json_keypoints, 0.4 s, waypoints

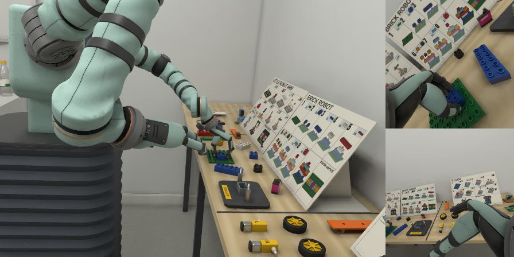R 312 -433 265, 20 82 -54, 97 -24 0, 81, tips 13 -10 103, 18 89 104, 3 90 105. L 524 161 24, 0 1 -100, -100 2 0, 26, tips 12 -18 104, 18 -56 105, 4 -57 104. Base. Camera 281 -1015 464, 10 96 -28, 99 -9 7
{"right": {"points": [287.8, -531.7, 329.6, 263.2, -421.4, 265.1, 360.8, -445.5, 265.1], "thumb": [12.6, -10.4, 103.3], "index": [17.8, 89.0, 104.3], "middle": [3.4, 89.6, 105.3]}, "left": {"points": [524.0, 160.4, 143.8, 500.8, 161.6, 23.8, 547.1, 160.7, 23.8], "thumb": [12.5, -17.8, 104.1], "index": [18.3, -56.4, 105.2], "middle": [3.5, -57.1, 104.5]}, "base": [0.0, 0.0, 0.000]}

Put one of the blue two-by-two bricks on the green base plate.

{"right": {"points": [289.2, -531.7, 329.4, 264.6, -421.4, 264.9, 362.3, -445.5, 264.9], "thumb": [12.6, -10.3, 103.3]}, "left": {"points": [523.9, 160.6, 143.5, 497.6, 161.9, 23.6, 549.4, 160.8, 23.4], "thumb": [12.1, -15.8, 104.3], "index": [17.8, -60.0, 105.3], "middle": [3.7, -61.3, 104.6]}, "base": [0.0, -0.2, 0.000]}
